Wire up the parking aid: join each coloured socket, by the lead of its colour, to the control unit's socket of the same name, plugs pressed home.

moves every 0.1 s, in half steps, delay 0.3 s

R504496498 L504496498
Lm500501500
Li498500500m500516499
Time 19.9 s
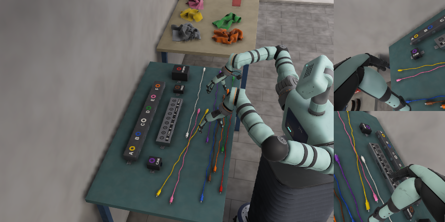C544 R555800606500600500402500482081t513490603i518589604m503590605e645763638 L535767503500600500598500518081t513510603i518411604m503410605e583724435

Li496500500m500537488
Li496500500m501546468
Li497500500m502534463
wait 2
Lm500501494
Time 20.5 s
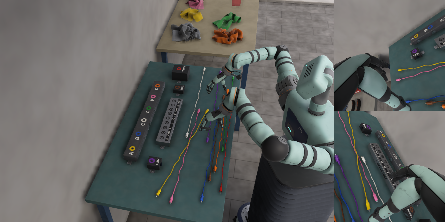C544 R555800606500600500402500482081t513490603i518589604m503590605e646763638 L535767503500600500598500518065t513510603i514411604m504455584e583724435

hold
Rm500499500 Lm500500497
Ri498500500m500484499
Ri496500500m500463488
Ri496500500m501453468
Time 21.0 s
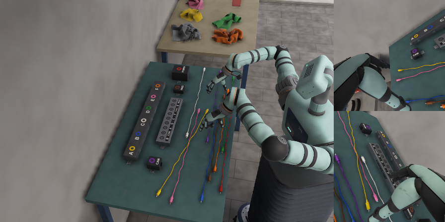C544 R555800606500600500402500482081t513490603i518589604m503590605e646763638 L535767503500600500598500518061t513511603i513411604m505463563e583724435

Ri497500500m502465463
Rm501485474
hold
Rm500499495
Rm500500496
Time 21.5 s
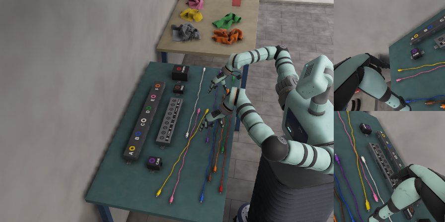C544 R555800606500600500402500482061t513490603i513589604m505538572e646763638 L535767503500600500598500518061t513511603i513411604m505463562e583724435

R501504497e496512500 L501504497
R501518497e496530500 L501520497e505500504
R502534499e496544497 L501538497e507504505
R502546499e498554496 L501548497e503516505
R501546497500500500500e498554496 L499546498e500520504
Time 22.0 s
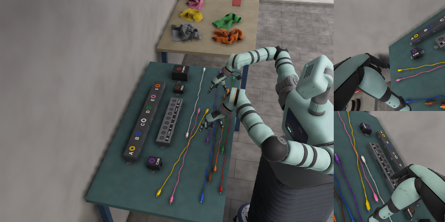C544 R555800606500600500402500482061t513489603i513589604m505537563e645764638 L535768503500600500598500518061t513511603i513411604m505463562e583725435

R502534499e498546496 L502534499e500518504
R504528500e500540496 L506526499e503516505
R505520497e500540496 L508516498e507512505
R505504497 Le508502507
L504494498
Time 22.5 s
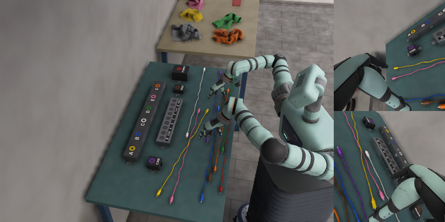C544 R554813606501600500402501482061t513489603i513589604m505537563e645777637 L535781503500600500598500518061t513511603i513411604m505463562e584728436

hold
hold
L504500498
B500499499
B504493493
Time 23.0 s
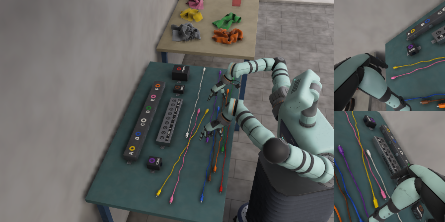C544 R555815606501600500402501482061t513489603i513589604m505537563e646782637 L535782503500600500598500518061t513511603i513411604m505463562e585729437

B509483482
B514472470
B518461460
B522453452
B525447446
